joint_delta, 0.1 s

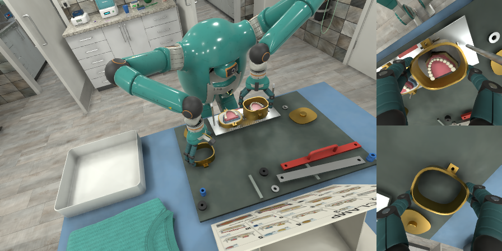R joints 131 81 -110 106 107 -73 107, 497 -287 40, -1 -1 -100, 47 -88 0, 99, tips 0 -59 146, 12 57 147, -12 58 147. L joints 149 47 -110 115 -60 61 136, 395 21 76, 0 -1 -100, 61 79 -1, 101, tips 0 60 146, 12 -58 147, -12 -59 147. Torso joints 400. Base. Camera 988 -393 686, -71 12 -70, 33 93 -18

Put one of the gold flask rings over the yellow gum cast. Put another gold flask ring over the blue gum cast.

R500500500501499500502485t500537497i500469499m500469499 L497502499500500499498503t500502500i500498500m500498500 B500500500
